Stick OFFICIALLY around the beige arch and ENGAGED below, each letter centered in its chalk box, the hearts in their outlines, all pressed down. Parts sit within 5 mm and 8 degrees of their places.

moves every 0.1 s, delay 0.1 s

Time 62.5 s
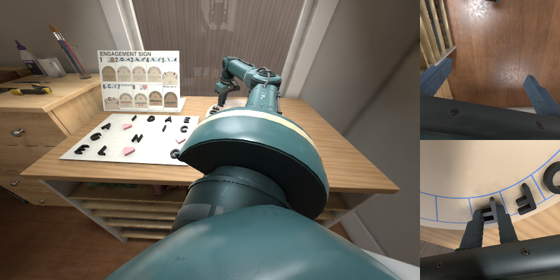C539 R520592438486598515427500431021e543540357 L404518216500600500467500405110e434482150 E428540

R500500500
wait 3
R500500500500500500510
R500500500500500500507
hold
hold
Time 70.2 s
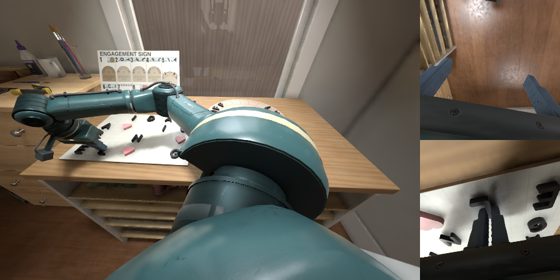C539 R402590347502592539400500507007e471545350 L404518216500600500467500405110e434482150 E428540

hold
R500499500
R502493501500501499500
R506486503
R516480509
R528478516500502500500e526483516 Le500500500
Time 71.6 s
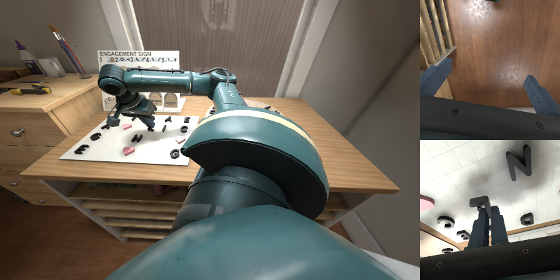C539 R446581371509592538403500522006e514540362 L404518216500600500467500405110e434482150 E428540

R559499532500508500500
R558499532500509499500
R558499532500509499500
R558500532500509500500
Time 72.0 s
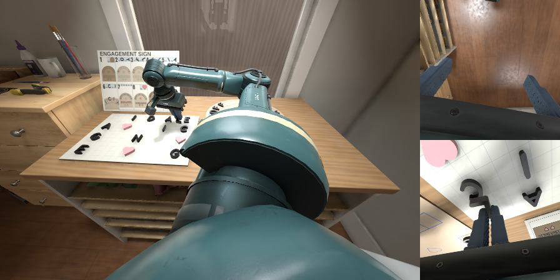C539 R472580384513592536406500534006e538540359 L404518216500600500467500405110e434482150 E428540

R558500532501509500500
R558499532501509499500
R558499532500509500500e528502483
R557499531500509500500e525503483
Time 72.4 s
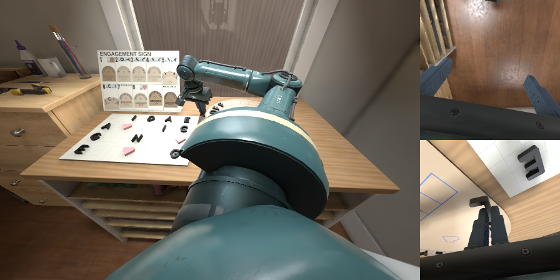C539 R494581396518592535411500545006e556539350 L404518216500600500467500405110e434482150 E428540

R558500531500508500500e520501485
R558500532500508500500e516500487
R557500532500508500500
R557499532501508499500
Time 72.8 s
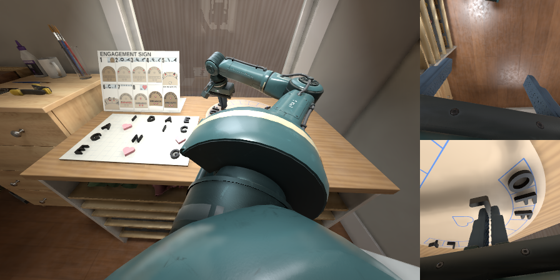C539 R523581412522592531418500558006e565540343 L404518216500600500467500405110e434482150 E428540

R557499532501507499500
R557499532501507500500
R557501532500506500500
R556503532500506500500
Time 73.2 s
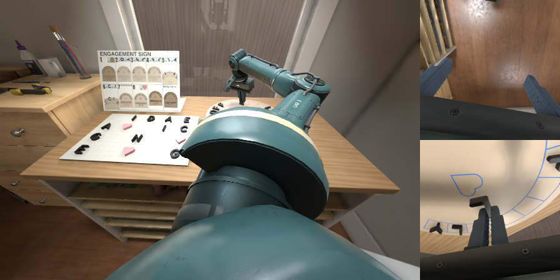C539 R549580425526592529425500567006e566539342 L404518216500600500467500405110e434482150 E428540

R550507529501505500500
R542511526501503499500
R530511520501502499500
R519508513
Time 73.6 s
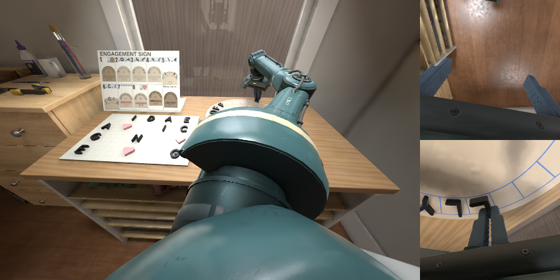C539 R572583437528592527431500572006e559539348 L404518216500600500467500405110e434482150 E428540

R508504507
R501502503
hold
hold
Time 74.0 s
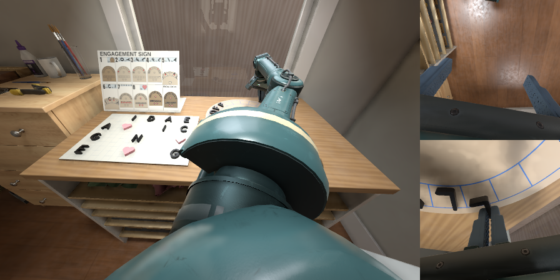C539 R578586440529592527431500573006e555540351 L404518216500600500467500405110e434482150 E428540

hold
hold
hold
R499500500
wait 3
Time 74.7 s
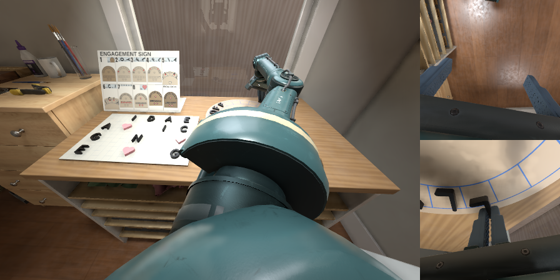C539 R577586440529592527431500573006e555540351 L404518216500600500467500405110e434482150 E428540

R501503498
R502507497499501501500
R502510497
R500510499
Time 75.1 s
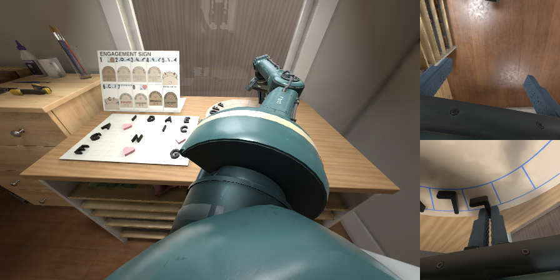C539 R578588439528592526432500573006e555540350 L404518216500600500467500405110e434482150 E428540

R500510500
R500509500
R500506500
hold
